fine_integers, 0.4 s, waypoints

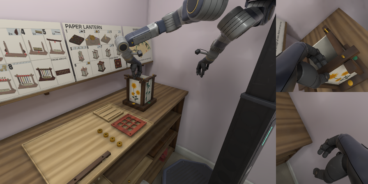R 303 -199 218, 0 0 -100, 83 -56 0, 34, tips 15 23 125, 24 71 126, 6 71 125, -10 40 67, -21 39 60. L 465 245 221, 2 -1 -100, -36 93 -2, 16, tips 15 -31 125, 24 -62 125, 6 -61 126, -10 -43 56, -22 -42 51. Base. Camera -256 693 498, 76 -49 -41, -53 -85 3
30290,-19880,21764,27715,14736,1,3370,1491,2255,12459,2376,7133,12553,628,7118,12506,-982,4024,6660,-2122,3921,5988,46494,24524,22148,-5664,30713,-219,1587,1532,-3086,12453,2361,-6204,12520,592,-6141,12580,-998,-4331,5573,-2199,-4222,5096,0,0,0

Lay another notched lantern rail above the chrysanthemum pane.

30303,-19854,21766,27711,14735,4,3376,1504,2283,12462,2373,7090,12551,626,7075,12503,-993,4107,6607,-2134,3909,5970,46420,24550,21319,-5682,30754,-197,91,1550,-4031,12221,2354,-5788,12430,633,-5654,12356,-1010,-4350,5553,-2162,-4228,5107,-3,-8,-6
